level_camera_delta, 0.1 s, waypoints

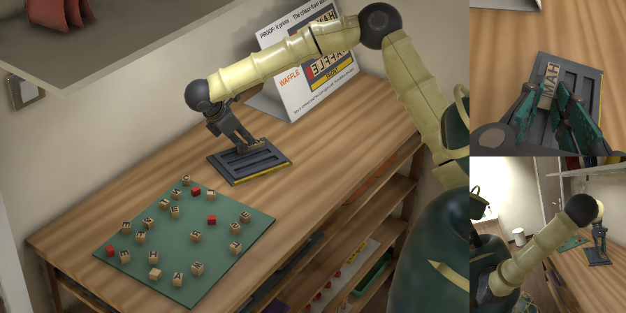R 29 1096 1547, 49 82 29, 51 0 -86, 21. Base. Camera 1150, 0 60 80, 100 0 0

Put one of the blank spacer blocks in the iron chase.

R500500500500500500510 B500500500
